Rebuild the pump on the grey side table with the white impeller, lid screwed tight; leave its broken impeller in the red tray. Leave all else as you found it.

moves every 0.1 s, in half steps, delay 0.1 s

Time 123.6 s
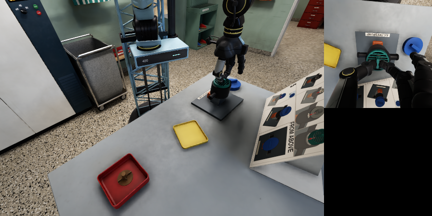C542 R561589395503600503574496567003t500485675i530595677m500511678r470595676e481450442

R503510503495500504500
R501512502497500503500
R500512500497500503500
R503512501
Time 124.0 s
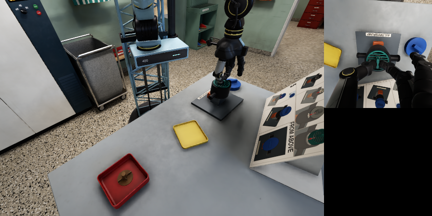C542 R562592395501600500574499567003t500485675i530595677m500511678r470595676e483451442

R501510502
R498512501
R500510500
R502508499
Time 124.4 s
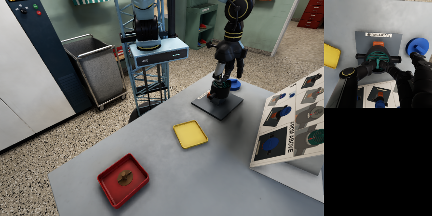C542 R562594395500600500574500567003t500485675i530595677m500511678r470595676e484451441

hold
hold
hold
Rt500504498m500492497
Rt500501500m500499500
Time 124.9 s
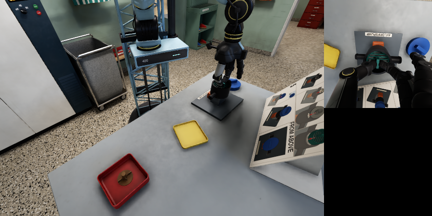C542 R562594395500600500574500567003t500485675i530595677m500511678r470595676e484452441

Rt500499500m500501500
hold
Rt500499500m500501500
Rt500499500
Rt500495499m500504499
Rt500493500i500515492m500507500r500514492
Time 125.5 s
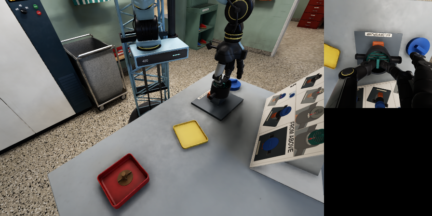C542 R562594395500600500574500567009t500482675i530595677m500514678r470595676e484451441

Rt500495500i500522487r500519489
Ri500522486r500520488
Ri500514490r500517488
R498498501i500509493r500511491
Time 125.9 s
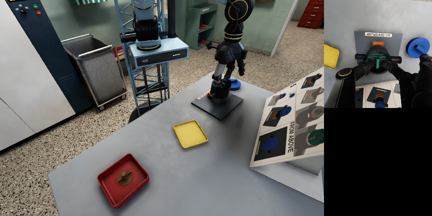C542 R562594395500600500574500567020t500477675i530619662m500520678r470617663e484451441

R498496501i500505495r500507494
Ri500503497
Ri500504497
Rr500501499
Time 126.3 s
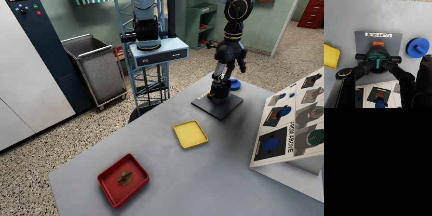C542 R562594395500600500574500567020t500477675i530620661m500520678r470624658e484451441

Ri500503497
R500490500
R500468500
R504452505500496500500
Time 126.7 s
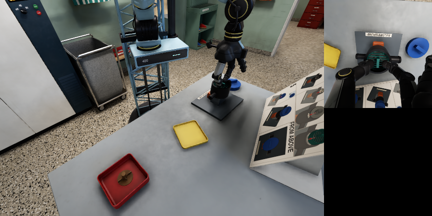C542 R562593395500600500574500567020t500477675i530624657m500520678r470624657e484451441

R511452513501490502500
R525470527501478502500t500497501m500504500
R542494546500462500500t500493501m500507500e505502496
R558512568500446500500t500490501m500510500
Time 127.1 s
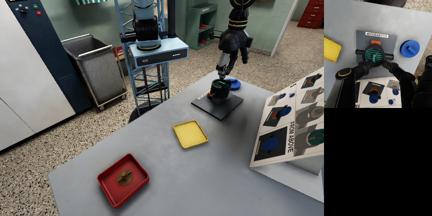C542 R567585401500600500563500578025t500475676i530624657m500523678r470624657e483449446

R572524583500434500500t500489500m500511500
R579528591500428500500t500488500m500511500
R579526591500426500500t500489500m500511500
R570534581502434499500
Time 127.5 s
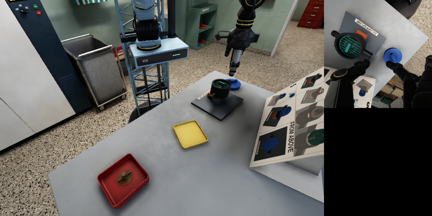C542 R581590418500600499519501598051t500462676i530624657m500536678r470624657e490452440

R558550566502448499500
R540562545502464499500
R521560524500480500500
R505544509
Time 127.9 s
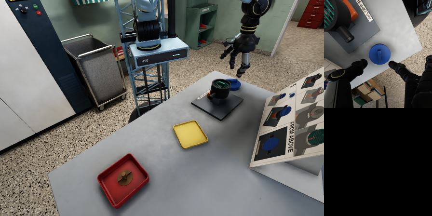C542 R590600428499600500491500600059t500458676i530624657m500540678r470624657e498458434

R501522502
hold
hold
R498500501t500499500
Rt500493502i500497503m500506502r500496504
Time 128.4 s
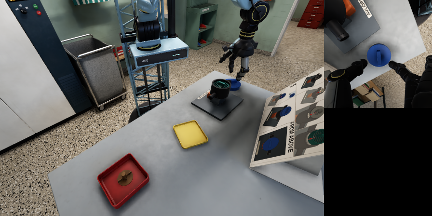C542 R590604429499600500490500599059t500458676i530624657m500541678r470624657e502460431

Rt500477505i500486511m500518503r500486511
Rt500463503i500476516m500535502r500475517
Rt500461498i500473516m500536499r500471516
Rt500468495i500479511m500531496r500479511
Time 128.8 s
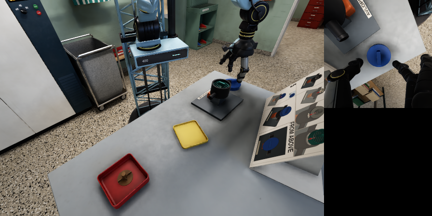C542 R590604429499600500490500599111t500432681i530607670m500567682r470606670e502460431

Rt500482495
Rt500491497m500509498
hold
R500502500t500499499i500498500m500499500r500498500
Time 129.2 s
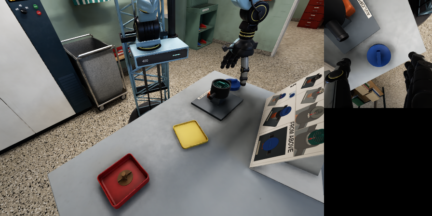C542 R590604429499600500490500599152t500409676i530591678m500590678r470591678e502460431

R501520504t500504500i500495500m500494500r500495500
R503542509t500508500i500492500m500491500r500492500
R503560508t500510500i500490500m500490500r500491500
R499564503t500510500i500490500m500490500r500490500
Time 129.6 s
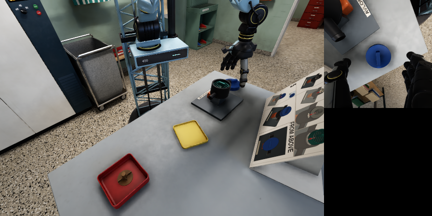C542 R591610430499600500490500599145t500414676i530583679m500582678r470583678e506464429

R498552501t500509500i500490500m500490500r500490500
R498538501t500507500i500490500m500490500r500489500
R500520500t500506500i500490500m500489500r500489500
Rt500506500i500496500m500496500r500496500
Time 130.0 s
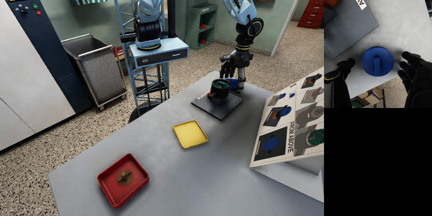C542 R591620430499600500490500599122t500425677i530570679m500570678r470570678e510467426

Rt500507500i500496500m500496500r500496500
Rt500508499i500495499m500496499r500496499
Rt500508499i500492500m500493500r500492500
Rt500509499i500490500m500491500r500490500
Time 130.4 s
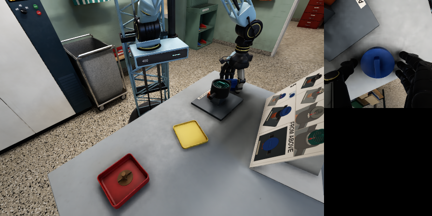C542 R591620430499600500490500599107t500433676i530564678m500563678r470564678e511467426

Rt500508500i500489500m500490500r500489500
Rt500507500i500489500m500489500r500489500
Rt500507500i500490500m500489500r500490500
Rt500495500i500495500m500501500r500495500
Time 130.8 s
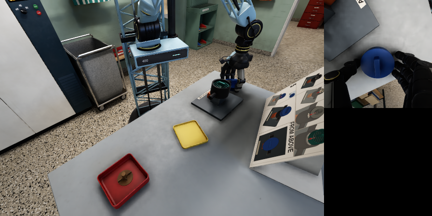C542 R591620430499600500490500599089t500440676i530551678m500553678r470551678e511467426

Rt500498500i500500499m500499500r500500501
Rt500509500i500497500m500495500r500497500
Rt500523499i500490499m500487499r500489499
Rt500532496i500484498m500482498r500484497
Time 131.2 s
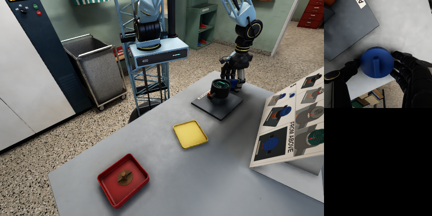C542 R591620430499600500490500599087t500443676i530545678m500553678r470545678e511467426

Rt500528496m500480498r500487498
Rt500530495i500485498m500476497r500485498
hold
hold
R500472500i500485498
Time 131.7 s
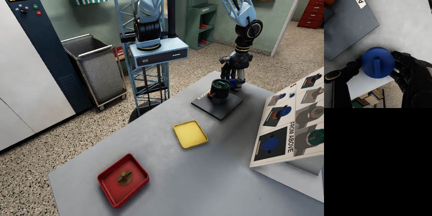C542 R591620430499600500490500599085t500444676i530544678m500553678r470544678e510467426

R498440501
R495404498499496498500
R490384489500490500500
R478382474500480500500
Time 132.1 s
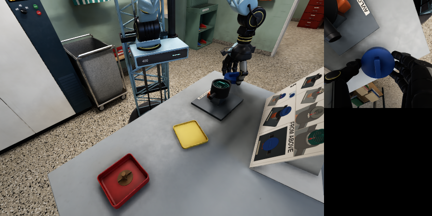C542 R590606430500600499488501599085t500444676i530544678m500553678r470543678e504462430

R467392461503470501500
R455420446503460501500e418486502
R445448435501450502500e420500484
R437466425500444500500e423508475
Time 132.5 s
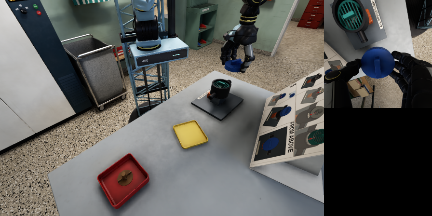C542 R581586419500600500461500592085t500444676i530544678m500553678r470543678e484455434

R432478418500438500500
R427488414500434500500
R430498419501438502500
R438502429501446502500
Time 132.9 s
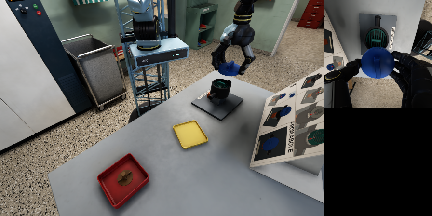C542 R568582402501600500425500566085t500444676i530544678m500553678r470543678e467459426

R457516452501462502500
R477532472498478501500
R492530490
R500516500498498501500
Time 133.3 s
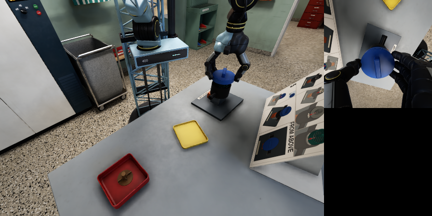C542 R562587395500600500414500550085t500444676i530544678m500553678r470543678e462464420

R501502502
hold
hold
hold
R498510501
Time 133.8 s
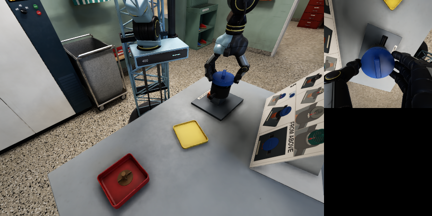C542 R562588395500600500414500550085t500444676i530544678m500553678r470543678e462464420

R497522499
R497524499
R499518498
hold
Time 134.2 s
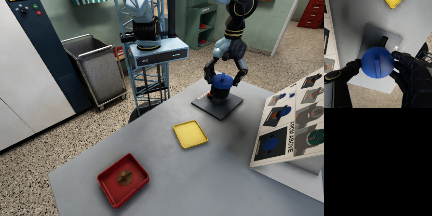C542 R561592395500600500414500550085t500444676i530544678m500552678r470543678e463466419

R500502500
hold
hold
R500498500499516498500
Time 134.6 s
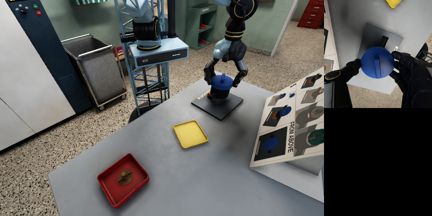C542 R561592395499600500414499550085t500444676i530544678m500552678r470543678e464466418

R500498500499536498500
R501498502497558499500
R501498502497576499500
R501498502497590499500
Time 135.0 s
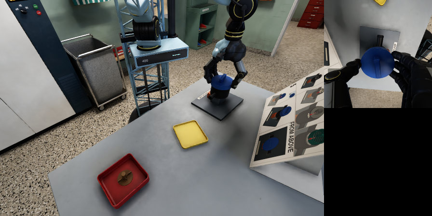C542 R561592395499600500432499574085t500444676i530544678m500552678r470543678e466463421

R501498502499598498500
R501498502497602499500
R501498502497604499500
R501498502497604499500
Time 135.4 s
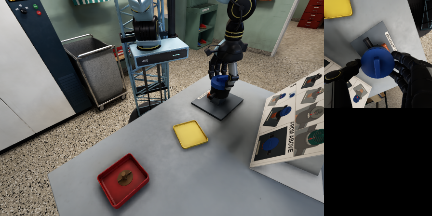C542 R562593395500600501505499600085t500443676i530544678m500552678r470543678e475455432

R501498502497602499500
R501498502498598501500
R501498502498598501500
R501498502498598501500
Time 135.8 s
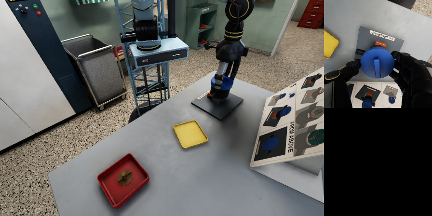C542 R562593395501600501569499572085t500443676i530543678m500552678r470543678e482452440

R501498502498600501500
R501498502499598503500
R501498502499598503500
R501498502501598502500
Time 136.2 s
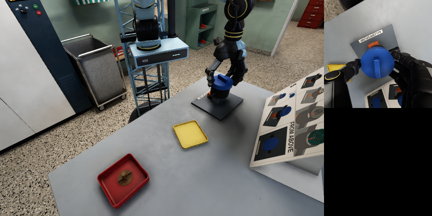C542 R562593395501600500599499510085t500443676i530543678m500552678r470543678e488449446

R501498502500596500500
R501498502501596502500e519496517
R501498502501594502500
R503498501501594502500
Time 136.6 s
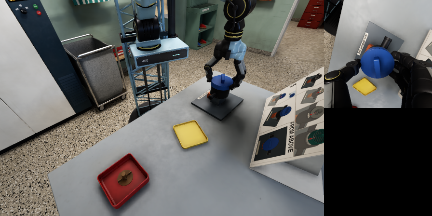C542 R562593395501600500583499445085t500443676i530543678m500552678r470543678e492448449

R501498502500594500500
R503498501500596500500
R503498501502596499500
R503498501503596501500
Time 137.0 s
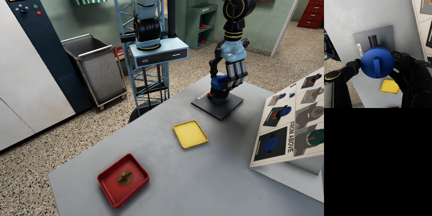C542 R562593395501600499530499405085t500443676i530543678m500552678r470543678e496448453

R503498501502594499500
R502498499500594500500
R502498499502594499500
R502498499502594499500
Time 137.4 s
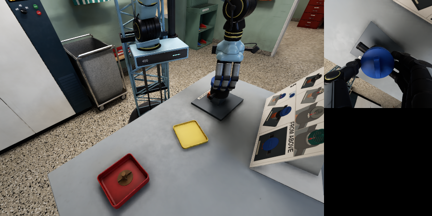C542 R562593395500600499464499407085t500443676i530543678m500552678r470543678e500447457

R502498499502596499500
R502498499502596499500
R502498499501596497500
R502496499499594498500
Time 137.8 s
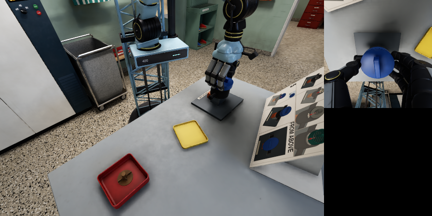C542 R561593395499600500413499451085t500443676i530543678m500552678r470543678e504447460

R502496499499594498500
R502498499501594497500e509500507
R502498499501596497500
R500496500499594498500
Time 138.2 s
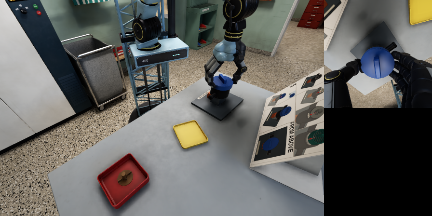C542 R561593395499600500401499516085t500443676i530543678m500552678r470543678e507447462

R502496499499580498500
R500498500499564498500t500525497i500489498m500482498r500490498
R500498500499538498500t500509500i500496500m500493500r500496500
Rt500499500i500501500m500501500r500501500
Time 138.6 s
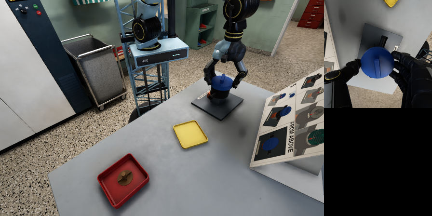C542 R561593395499600500419499559086t500443676i530544678m500552678r470543678e509447464

hold
hold
R500498500t500499500i500501500m500501500r500501500
Rt500498500i500502500m500502500r500502500
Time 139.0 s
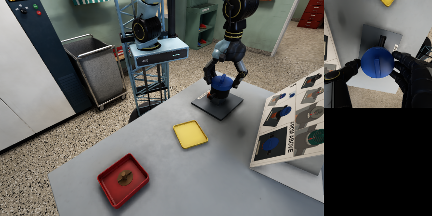C542 R561593395500600500419500559090t500441676i530546678m500554678r470545678e509447464

Rt500494500i500508500m500506500r500508500
Rt500491500i500516500m500509500r500517500
Ri500515500r500517500
Rt500496500i500509500m500504500r500510500
Rt500499500m500500499
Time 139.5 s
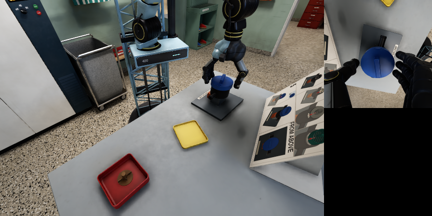C542 R561593395500600500419500559105t500434676i530559678m500562678r470559678e509447464

Rt500502500m500499500
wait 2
Rt500501500
hold
R500500500500498500500
R499500498500480500500
R499500498500458500500
R499500498500434500500
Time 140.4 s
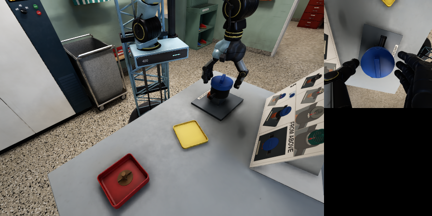C542 R562593395500600500414500551104t500435676i530562678m500562678r470563678e508447463

R500500500500416500500
R500498500500406500500
R500498500500404500500
R502500499500404500500
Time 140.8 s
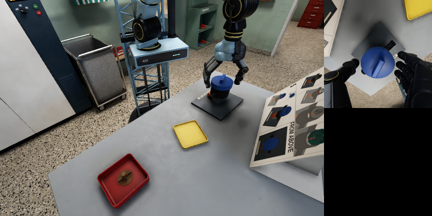C542 R561593395500600500400500503104t500435676i530562678m500562678r470563678e506447462

R502500499500404500500
R500500500500404500500
R499500498500404500500
R500500500500404500500
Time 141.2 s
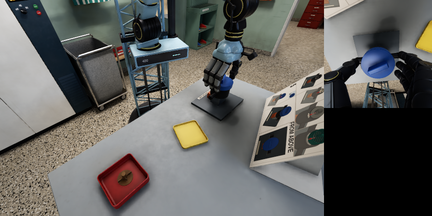C542 R562593395500600500427500432104t500435676i530562678m500562678r470563678e502447458

R502500499500406500500
R500500500500406500500e478502480
R500500500500404500500
R500500500501404502500
